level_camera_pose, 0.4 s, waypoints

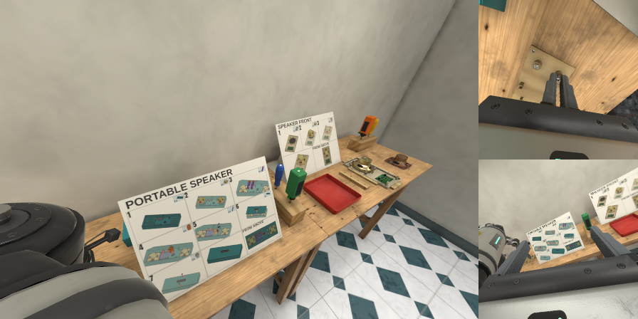R 327 155 -41, -51 7 86, 84 25 48, 110. L -369 519 156, -1 100 -1, 69 0 -73, 8. Base. Head 34 34. Camera 558, 0 56 83, 100 0 0
R582539240449507586584525548110 L408630289499600499569500427008 B500500500 E500500

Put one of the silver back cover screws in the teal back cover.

L408616322499600500568500427000 E501500
